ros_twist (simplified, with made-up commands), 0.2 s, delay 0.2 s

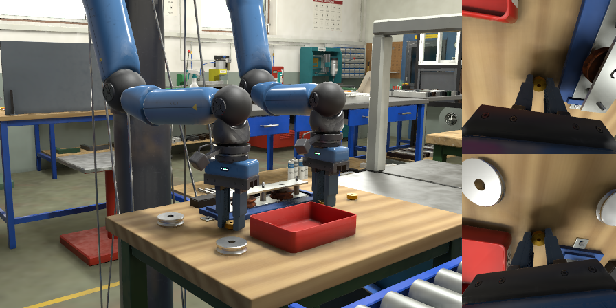R 494 -132 897, -1 0 -100, -93 -37 1, 24. L 500 124 900, 0 0 -100, -100 4 0, 23. Base. Camera 1235 -698 1191, -78 60 -17, 61 80 0

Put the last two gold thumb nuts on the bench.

right_twist: {linear: {x: -0.001, y: 0.000, z: -0.004}, angular: {x: 0.00, y: 0.00, z: 0.00}}
right_gripper: {position: 0.039}
left_twist: {linear: {x: -0.001, y: 0.001, z: -0.004}, angular: {x: 0.00, y: 0.00, z: -0.02}}
left_gripper: {position: 0.033}
cmd_vel: {linear: {x: 0.000, y: 0.000}, angular: {z: 0.00}}
